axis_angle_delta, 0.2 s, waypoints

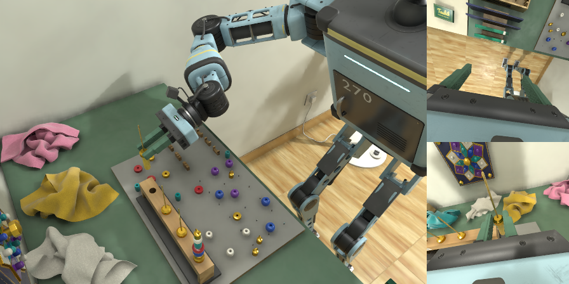R 648 -229 158, 94 -1 -34, 0 -100 2, 22. L 356 325 352, 0 0 -100, 0 -100 0, 110. Base. Camera 821 311 743, -40 -57 -72, -82 57 0

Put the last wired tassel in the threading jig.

right position: 1.2 3.9 -0.2; gripper: 1.2
left position: 0.0 0.0 0.0
base: 0.0 0.0 0.0
